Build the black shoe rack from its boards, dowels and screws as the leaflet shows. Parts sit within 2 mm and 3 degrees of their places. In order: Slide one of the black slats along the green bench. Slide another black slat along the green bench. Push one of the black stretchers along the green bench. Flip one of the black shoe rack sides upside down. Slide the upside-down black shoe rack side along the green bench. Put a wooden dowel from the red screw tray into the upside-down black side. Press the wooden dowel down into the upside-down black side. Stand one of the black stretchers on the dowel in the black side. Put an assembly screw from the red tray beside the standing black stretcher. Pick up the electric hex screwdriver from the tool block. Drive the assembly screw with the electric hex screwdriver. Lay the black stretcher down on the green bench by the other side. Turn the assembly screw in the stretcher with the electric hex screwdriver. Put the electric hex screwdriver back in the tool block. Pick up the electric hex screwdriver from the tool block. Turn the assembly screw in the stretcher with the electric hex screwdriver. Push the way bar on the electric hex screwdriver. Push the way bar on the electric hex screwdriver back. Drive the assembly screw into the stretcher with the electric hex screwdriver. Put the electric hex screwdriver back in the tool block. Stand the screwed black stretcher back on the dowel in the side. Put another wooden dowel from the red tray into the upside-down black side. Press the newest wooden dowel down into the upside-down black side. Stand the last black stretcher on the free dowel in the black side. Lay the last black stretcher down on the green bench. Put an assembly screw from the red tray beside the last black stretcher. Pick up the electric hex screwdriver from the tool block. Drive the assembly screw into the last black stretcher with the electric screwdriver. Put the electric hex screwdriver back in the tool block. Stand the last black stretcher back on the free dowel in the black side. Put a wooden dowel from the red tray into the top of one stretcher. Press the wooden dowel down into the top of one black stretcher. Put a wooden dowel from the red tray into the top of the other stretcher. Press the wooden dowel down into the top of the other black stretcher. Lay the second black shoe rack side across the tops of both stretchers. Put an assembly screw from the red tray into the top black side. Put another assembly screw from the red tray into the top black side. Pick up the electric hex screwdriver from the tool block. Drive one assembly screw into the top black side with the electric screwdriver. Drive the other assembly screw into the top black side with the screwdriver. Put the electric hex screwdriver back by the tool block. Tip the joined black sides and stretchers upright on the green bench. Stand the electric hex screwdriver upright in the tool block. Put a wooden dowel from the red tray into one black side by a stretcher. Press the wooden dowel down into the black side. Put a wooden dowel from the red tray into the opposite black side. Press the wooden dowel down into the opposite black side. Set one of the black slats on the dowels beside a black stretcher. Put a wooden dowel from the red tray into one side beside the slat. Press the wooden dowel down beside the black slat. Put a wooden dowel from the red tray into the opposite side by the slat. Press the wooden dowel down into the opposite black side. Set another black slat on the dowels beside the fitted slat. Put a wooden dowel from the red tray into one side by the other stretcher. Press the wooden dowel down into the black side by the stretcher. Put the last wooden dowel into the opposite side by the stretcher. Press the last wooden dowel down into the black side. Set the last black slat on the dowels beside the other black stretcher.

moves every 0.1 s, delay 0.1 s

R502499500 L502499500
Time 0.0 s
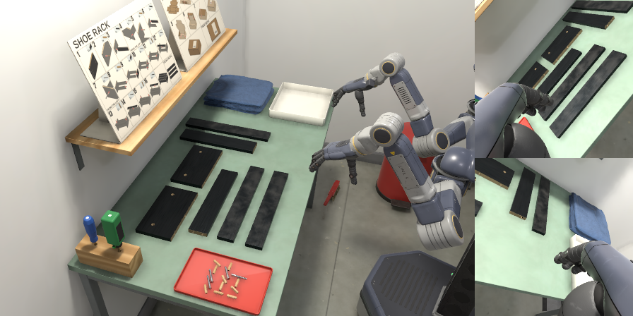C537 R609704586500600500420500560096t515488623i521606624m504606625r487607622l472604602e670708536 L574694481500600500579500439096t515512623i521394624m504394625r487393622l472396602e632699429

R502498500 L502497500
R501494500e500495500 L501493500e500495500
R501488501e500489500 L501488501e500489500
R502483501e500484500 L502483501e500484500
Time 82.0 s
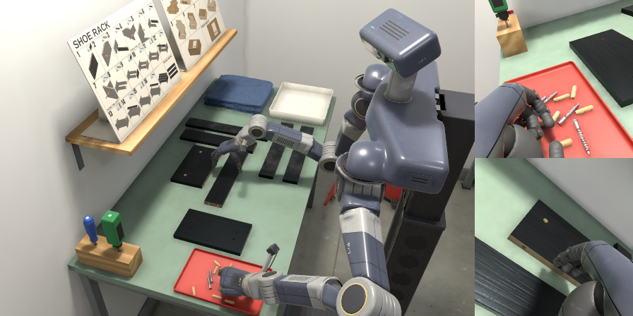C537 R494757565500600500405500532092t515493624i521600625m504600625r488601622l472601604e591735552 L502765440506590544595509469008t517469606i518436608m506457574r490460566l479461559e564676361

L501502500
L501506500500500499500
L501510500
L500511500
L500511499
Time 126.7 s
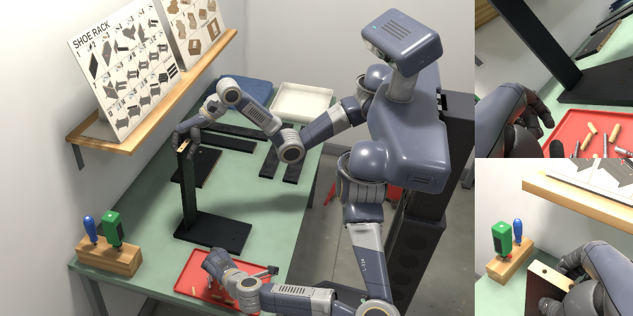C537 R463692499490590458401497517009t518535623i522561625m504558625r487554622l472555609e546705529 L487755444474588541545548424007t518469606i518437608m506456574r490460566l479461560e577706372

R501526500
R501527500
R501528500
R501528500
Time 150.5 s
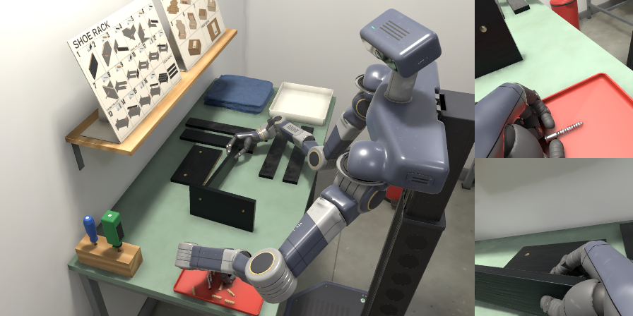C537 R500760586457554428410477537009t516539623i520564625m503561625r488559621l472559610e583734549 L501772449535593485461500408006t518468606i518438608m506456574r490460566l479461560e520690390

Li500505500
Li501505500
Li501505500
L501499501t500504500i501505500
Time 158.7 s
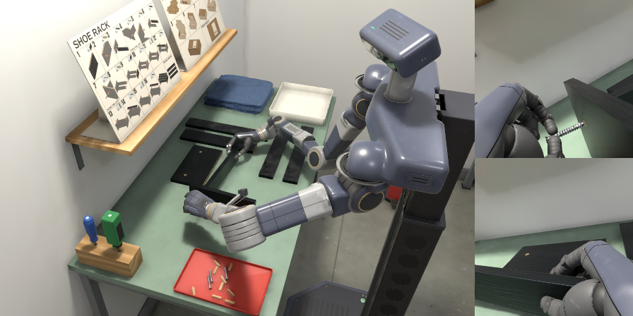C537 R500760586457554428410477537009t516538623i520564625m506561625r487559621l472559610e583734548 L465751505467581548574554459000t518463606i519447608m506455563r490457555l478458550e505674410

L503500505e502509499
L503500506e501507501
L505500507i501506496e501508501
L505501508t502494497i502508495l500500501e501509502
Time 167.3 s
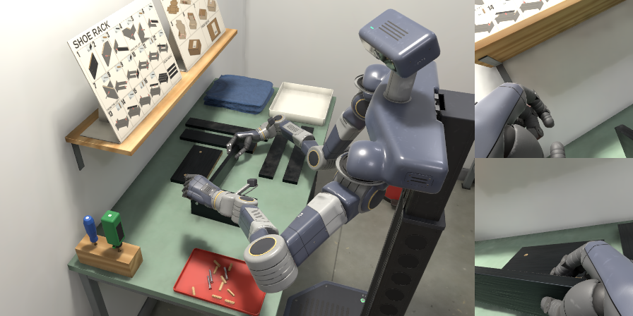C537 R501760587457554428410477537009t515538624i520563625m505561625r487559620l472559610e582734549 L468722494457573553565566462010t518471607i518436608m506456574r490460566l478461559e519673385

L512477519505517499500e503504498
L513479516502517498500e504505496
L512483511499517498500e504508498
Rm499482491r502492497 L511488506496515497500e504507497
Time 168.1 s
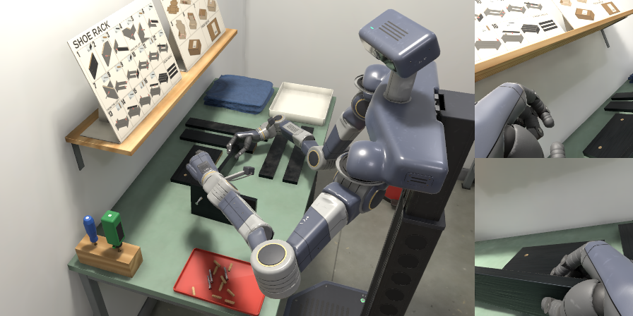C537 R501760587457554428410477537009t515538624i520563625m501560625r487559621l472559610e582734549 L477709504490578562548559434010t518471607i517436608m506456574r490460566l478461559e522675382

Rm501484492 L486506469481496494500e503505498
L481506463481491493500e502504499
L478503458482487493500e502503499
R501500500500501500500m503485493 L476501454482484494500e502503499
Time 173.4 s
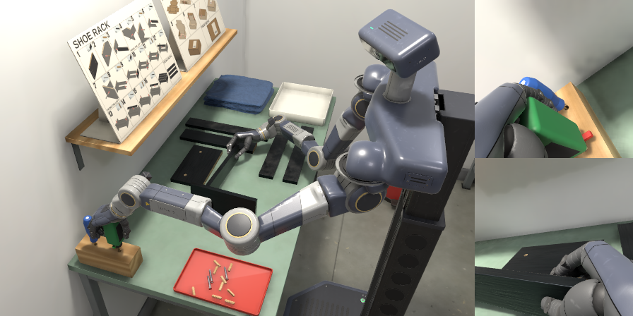C537 R501760587457554428410477537009t515538624i520563625m503561625r487559621l472559610e583734549 L411733460500600500595499469061t515491624i521415625m504415625r488414622l472412609e505683415

hold
Lt500501500
Lt500496500i500504500m500504500r500504500l500504500
Lt500495500i500505500m500505500r500505500l500505500
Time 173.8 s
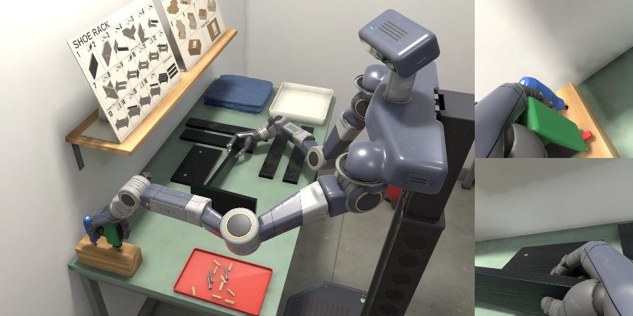C537 R501760587457554428410477537009t515538624i520563625m503561625r487559621l472559610e583734549 L411733460500600500595500469062t515491624i521415625m504415625r488414622l472412609e505683415

Lt500495500i500505500m500505500r500505500l500505500
Lt500502500i500505500m500505500r500505500l500504500
Lt500503500i500505500m500505500r500505500l500505500
Li500505500m500505500r500505500
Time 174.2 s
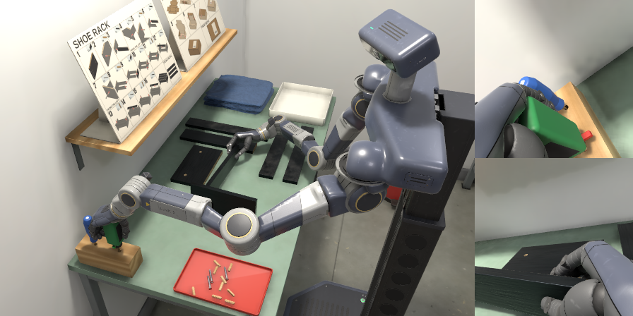C537 R501760587457554428410477537009t515538624i520563625m503561625r487559621l472559610e583734549 L411733460500600500595499469052t515488624i521422625m504421625r488421622l472419609e505683415

Li500505500m500505500r500505500l500504500
Li500505500m500505500r500505500l500505500
Li500502500m500505500r500506500
Lt501479497i500509498m500504498l500505500
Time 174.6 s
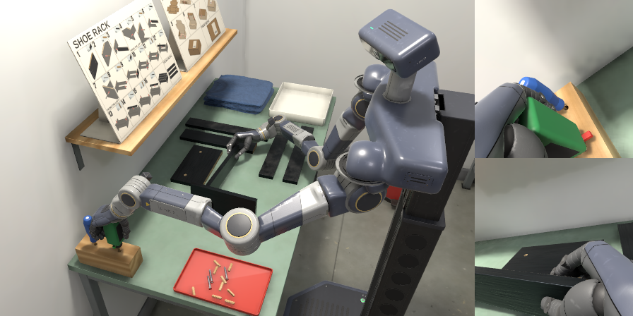C537 R501760587457554428410477537009t515538624i520563625m503561625r487559621l472559610e583734549 L411733460500600500595500469049t515490624i521426626m504426626r488427622l472425609e505683415

Lt503458490i499519495m500509497
Lt505448480i499528491m500514495
Lt504458483i499529490m500516495
Lt505456480i499534487m501521493r500505500l500505500
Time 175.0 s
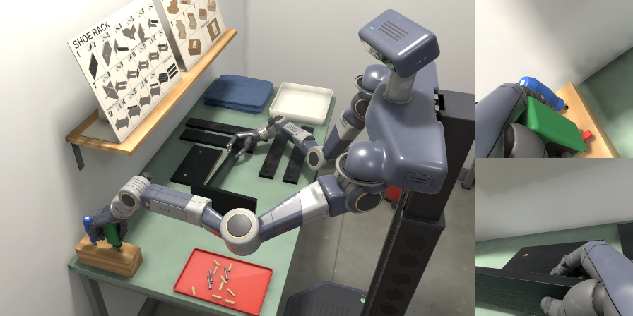C537 R501760587457554428410477537009t515538624i520563625m503561625r487559621l472559610e583734549 L411733460500600500595500469036t515478623i520427625m504427625r488430622l472428609e505683415

Lt505456480
hold
Lt507454479i487530489m498523492r500502500
Lt509454479
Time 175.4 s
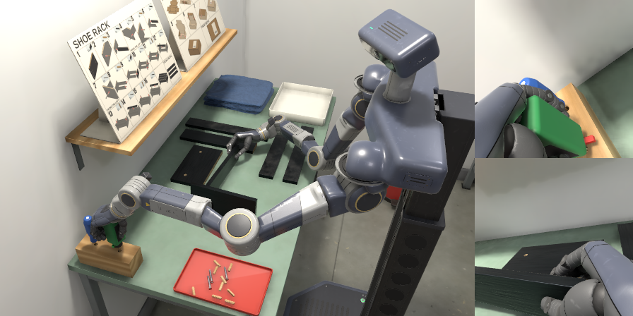C537 R501760587457554428410477537009t515538624i520563625m503561625r487559621l472559610e583734549 L411733460500600500595500469035t513478624i533432625m507426626r488435622l472433609e505683415

L503494499t510454479i490532488
L502487499
L502473500
L503462500
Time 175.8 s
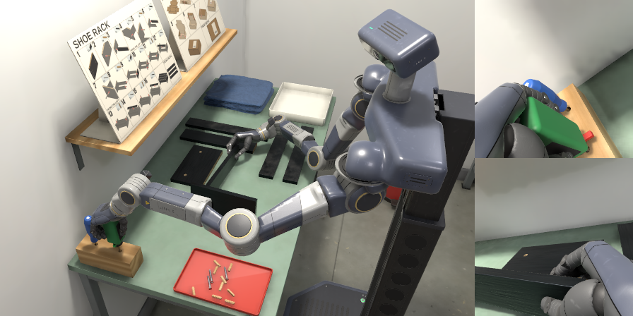C537 R501760587457554428410477537009t515538624i520563625m503561625r487559621l472559610e583734549 L411730460500600500595500469035t517479624i526429626m504428626r488436622l472433609e505682414

L504455500
L506457499t505453478i493533486m501520492
L515468495e502485487
L527480491500500499500
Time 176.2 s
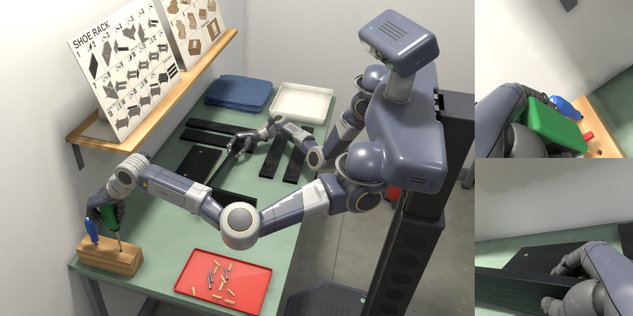C537 R501760587457554428410477537009t515538624i520563625m503561625r487559621l472559610e583734549 L413713460500600500595500469035t517479624i522429626m504429626r488436622l472433609e504675412

Rt504542474i500473488m502483491 L539489487501500498500
L544496487504499497500
L536504492508496493500
L524510499511494489500e509512490
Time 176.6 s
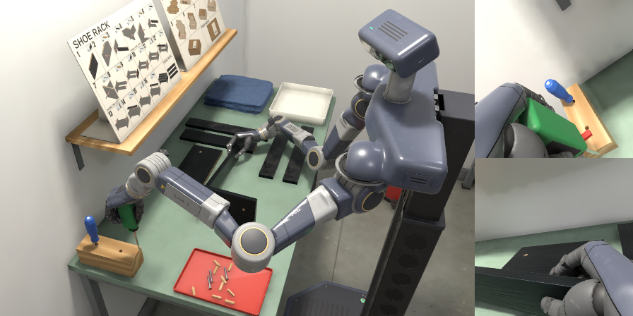C537 R501760587457554428410477537009t515538624i521563625m504561625r487559621l472559610e583734549 L429710455503600504595498470035t518479624i519428626m504429626r488437622l472433609e511677398

L515513503513493488500e504512498
L511514504513493488500e503513501
L509515504513493488500t503453478e502514503
L509514504513493488500e503515503
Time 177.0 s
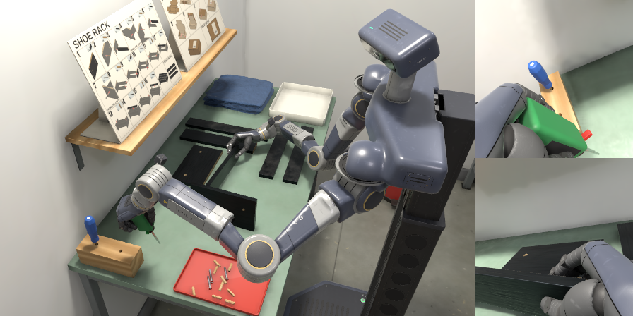C537 R501760587457554428410477537009t515538624i521563625m504561625r487559621l472559610e583734549 L436716457519595523597486479035t518479624i519428626m504429626r488437622l472433609e514682395

L510514505513493488500e504515502
L510514505513492489500e504515502
L510515504512493489500e506516502
L510515504512493489500t502453478e506517503
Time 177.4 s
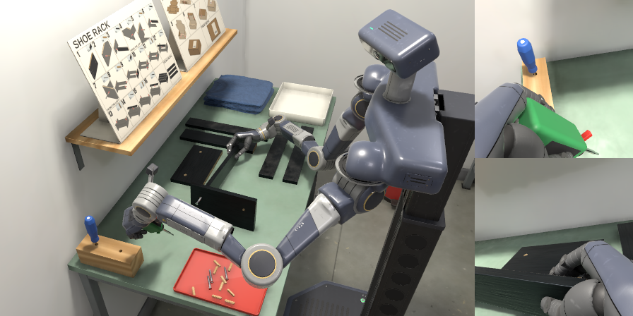C537 R501760587457554428410477537009t515538624i521563625m504561625r487559621l472559610e583734549 L440723459531584544595472486035t517479624i519428626m504429626r488437622l472433609e516689395

L510515504513493489500e506517503
L510515505513493489500
L510516505513493488500
L510516505513493488500
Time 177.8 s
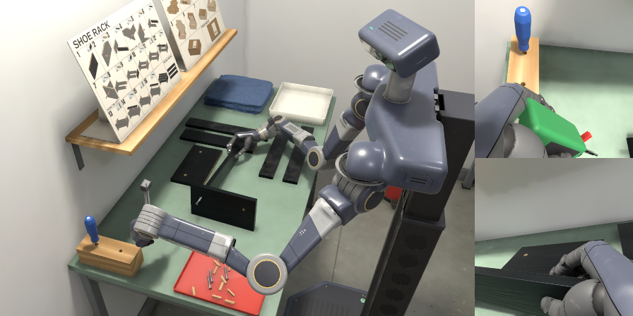C537 R501760587457554428410477537009t515538624i521563625m504561625r487559621l472559610e583734549 L444729462539567563590458489035t515479624i519429626m504429626r487436622l472433609e519697396

L510515504513493489500
L511515504512493489500
L511516505512493489500
L511516506513493489500
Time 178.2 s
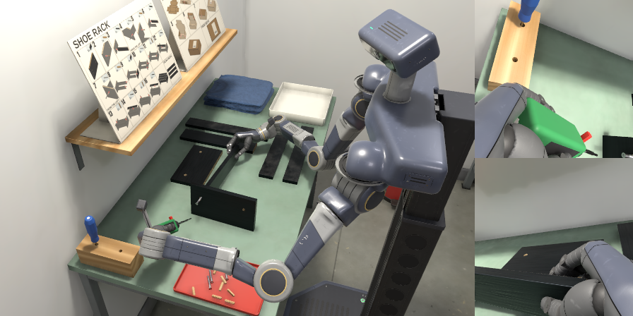C537 R501760587457554428410477537009t515538624i521563625m504561625r487559621l472559610e583734549 L448736465542546579583445489035t515479624i519429626m504429626r487436622l472433609e524706398

L511516506513493489500
L511516505512493489500e512515505
L511514505511493490500e511513504
L510512504510495491500
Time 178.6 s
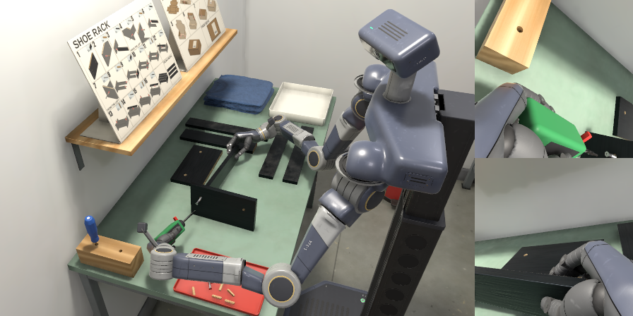C537 R501760587457554428410477537009t515538624i521563625m504561625r487559621l472559610e583734549 L452743468538523590574434485035t515479624i519429626m504429626r487436622l472433609e529714400

L507509503507496493500t503454479
L505505502504497496500
L503501501502499499500
L502499500501500500500
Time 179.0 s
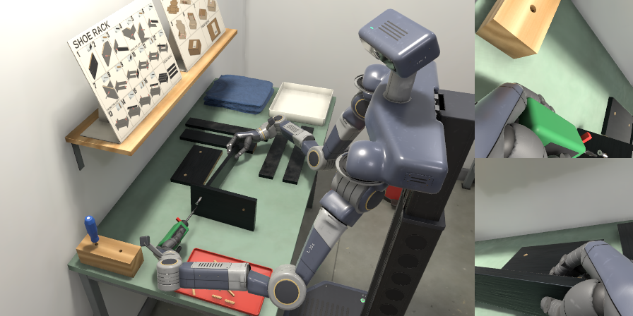C537 R501760587457554428410477537009t515538624i521563625m504561625r487559621l472559610e583734549 L455746469534510593568429483035t514479624i519429626m504429626r487436622l472433609e533718402

hold
hold
L499499502
L496499503
L496499503
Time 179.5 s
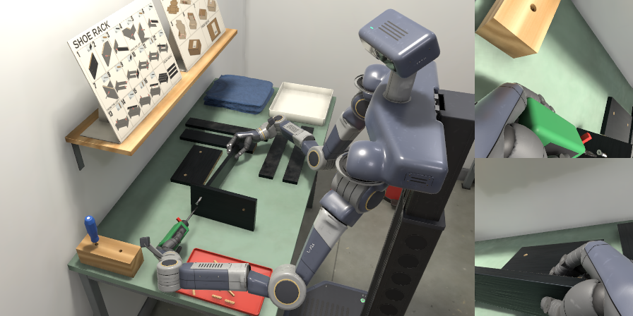C537 R501760587457554428410477537009t515538624i521563625m504561625r487559621l472559610e583734549 L454746469535510593568429482035t513479624i519429626m504428626r487435622l472433609e533718403

L498499502
L499498501
hold
hold
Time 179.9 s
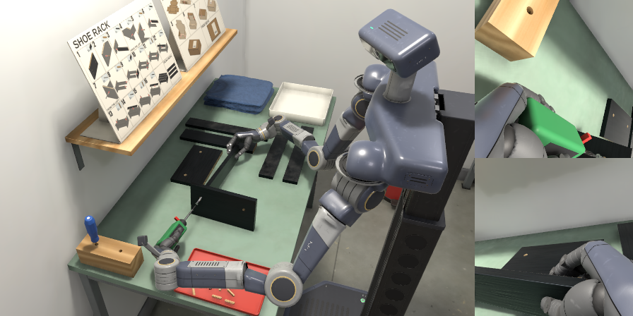C537 R501760587457554428410477537009t515538624i521563625m504561625r487559621l472559610e583734549 L453746470535510593568429482035t513479624i519429626m504428626r487435622l472433609e531717403

hold
L502499502
L503499504
L503499505t506454479m501520492
L503499504
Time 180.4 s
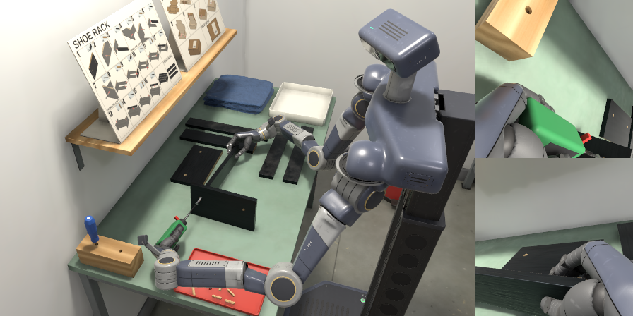C537 R501760587457554428410477537009t515538624i521563625m504561625r487559621l472559610e583734549 L453746471535510593568429482035t513479624i519429626m504428626r487435622l472433609e531718404

hold
hold
hold
L501499501
L502499502
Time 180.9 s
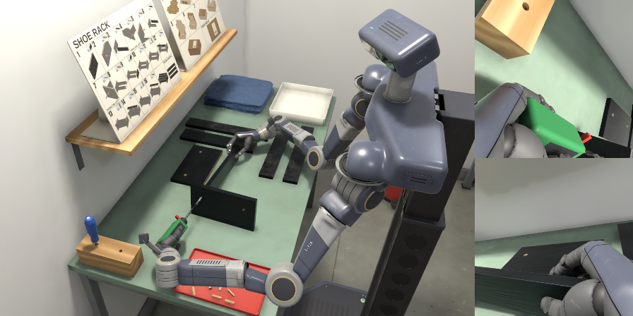C537 R501760587457554428410477537009t515538624i521563625m504561625r487559621l472559610e583734549 L453747472534510593568429482035t514479624i519429626m503428626r487435622l472433609e532718404

hold
L502499502
L503499504
L504499506
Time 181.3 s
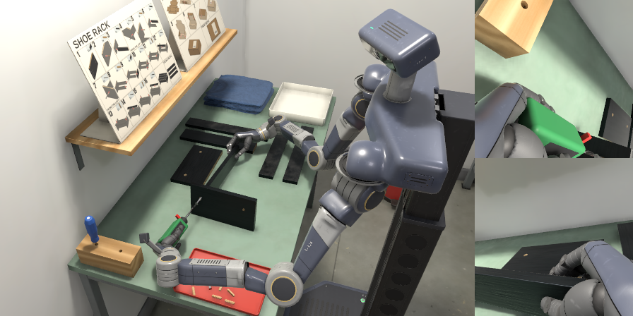C537 R501760587457554428410477537009t515538624i521563625m504561625r487559621l472559610e583734549 L453747473534510593569429482035t514479624i519429626m503428626r487435622l472433609e532718404

L504500507
L504500507
L504499506
L504499506
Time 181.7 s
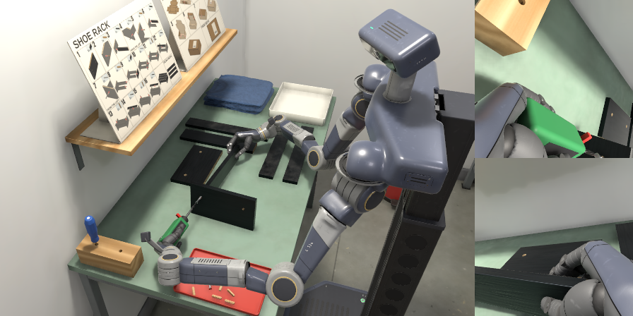C537 R501760588456554428410477538009t515538624i521563625m504561625r487559621l472559610e583734549 L454747474534510593569429482035t514479624i519429626m503428626r487435622l472433609e532719405

hold
Ri499474488l502500500
L503499505
Rl500499500 L503499506
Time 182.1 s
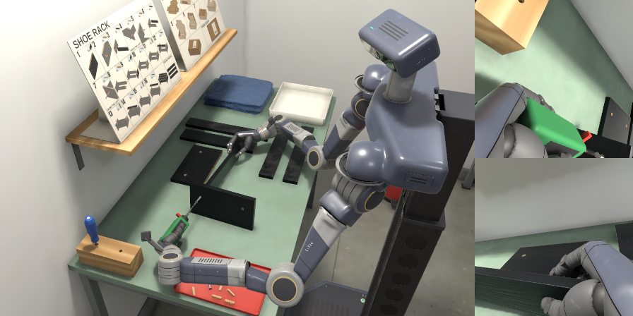C537 R501760588456554428410477538009t515538624i520563625m504561625r487559621l473559610e583734549 L454747475534510593568429482035t516479624i518428626m503429625r487436622l472433609e532719405

hold
Ri500473488l500499499 L504499506
Rl501498499
hold
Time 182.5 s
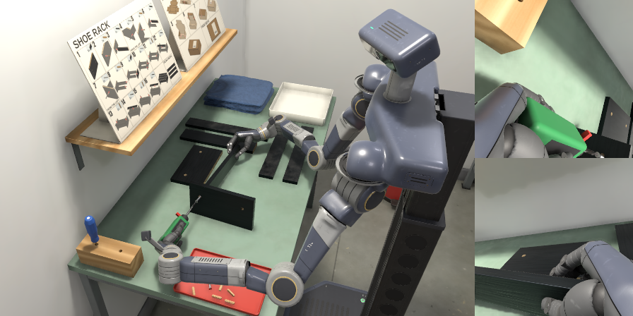C537 R501760588456554428410477538009t515537624i522563625m504561625r487559621l473559609e583734549 L454747475534510593568429482035t517479624i518428626m503430625r487437622l472433609e532719405

Rt505543474i497476489m501483491l501498499 L503500506t500454479r500499500
hold
L504499505
Ri501473487l501499500 L504499505
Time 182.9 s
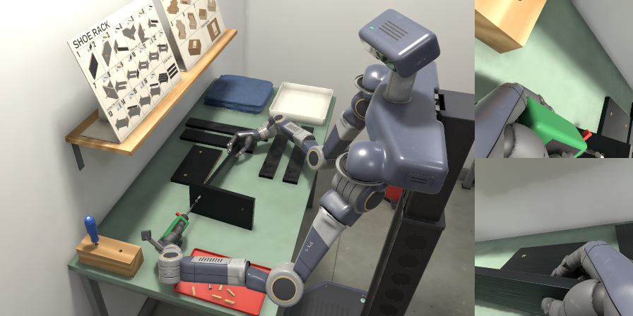C537 R501759588456554428410477538009t514537624i518562625m502560625r487559621l473558609e583734549 L455747476534509594568429482035t518479624i518428626m503430625r487437621l472433609e532719405

hold
L503500505t498454479i502535486
Ri498476489 L502499502
L501499498
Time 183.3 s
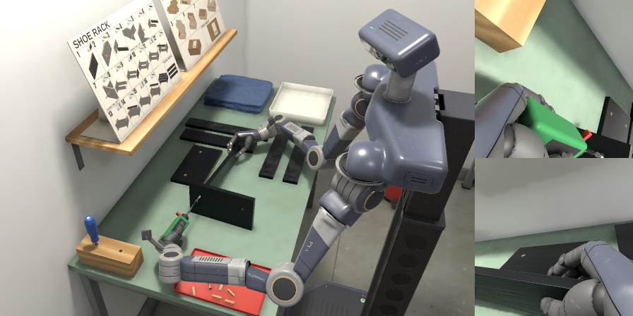C537 R501760588456554428410477538009t515537624i523562625m503560624r487559620l474558609e583734549 L455747476534510593568429483035t517479624i520428626m503430625r487437621l472433609e533719405

Ri495478491r501493497 L501498498t498454479i499533486
Ri491481493
Ri492480492l501499499
Ri496476489m502484492 Li495530488
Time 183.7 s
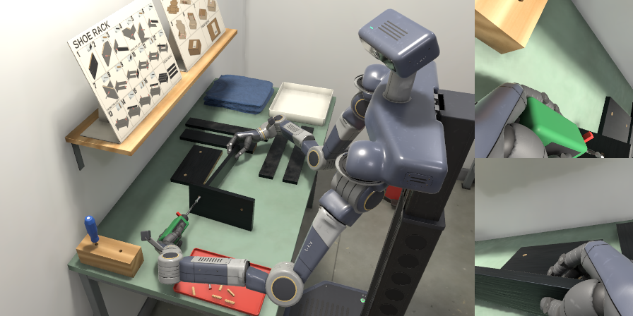C537 R501760587456554428410477537009t515537624i523563625m502560624r487559620l474558609e583734549 L454747475534510593568429483035t515479624i526429626m505429625r487436622l472433609e532719405

Ri498475489
Rt504543474i501473488l501500500
Ri504472487l499500500
Lt502454480i495531488
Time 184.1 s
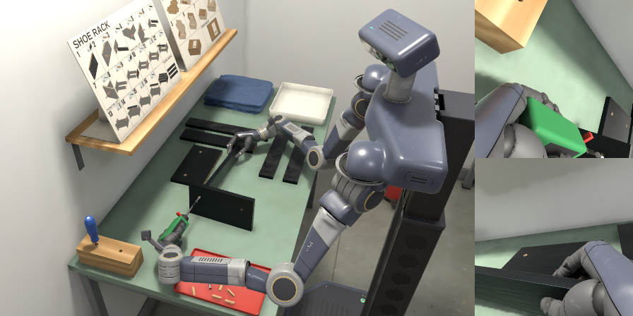C537 R501760587456554428410477537009t516537624i518562625m502560624r487558620l475559608e583734549 L454747475534510593568429483035t514479624i525429626m505428626r487436622l472433609e533719405

Ri501474488
Ri499476489l500499500
Li500533487
R500500498499500498500
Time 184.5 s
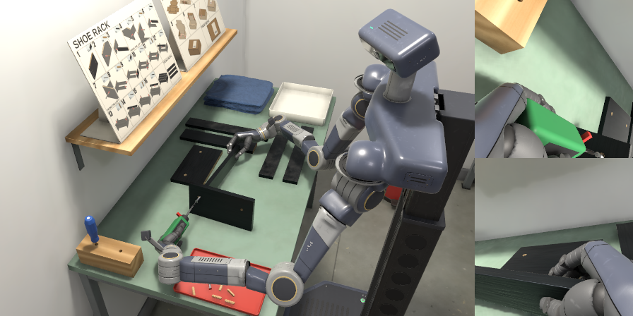C537 R501760588456554428410477538009t517537624i526562625m502559624r487558620l474558608e583734549 L454747475534510593568429483035t514479624i519428626m504429625r487436622l472433609e532719405

R499502499498499495500i492482493l499500500
R498503499497499494500 Lt504454480i493530488
R498506499497499492500t502545472i491481492l502499500
R498508500497499492500t502544473i495478490
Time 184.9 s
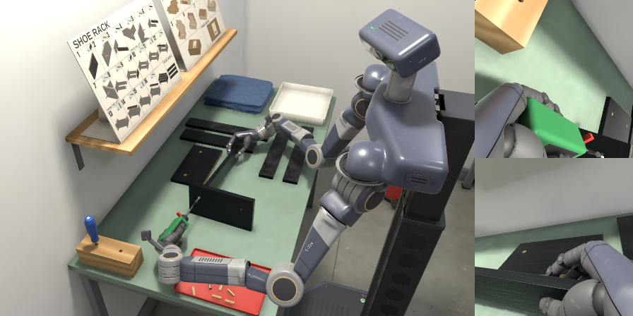C537 R500760588461554426408485537009t516537624i525562625m502560624r487559620l473559609e581733550 L454747475534510593568429483035t513478624i522429626m505428626r487436622l472433609e532719405

R499509500497500494500 Lt506454480i500533487
Ri497477490r501493497
Ri494479491
Lt506454480i489528489m499522491
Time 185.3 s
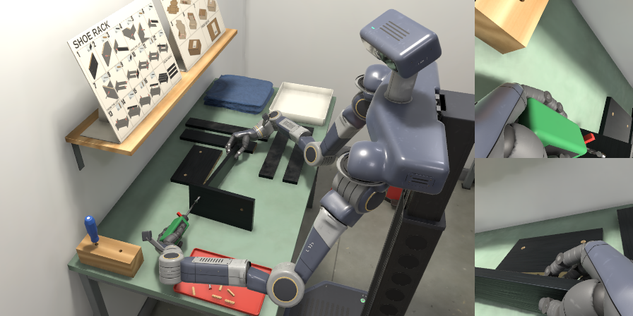C537 R500760588464554424407491537009t517536624i527561625m503559624r487558620l475558609e580731552 L455747475534511593568429483035t513479624i532431625m506427626r487436622l472433609e533719405

hold
Rt506548468i495475488m502487494r501496499l498499500 Lt508455480i490530488
Lt509454479i496533486
hold
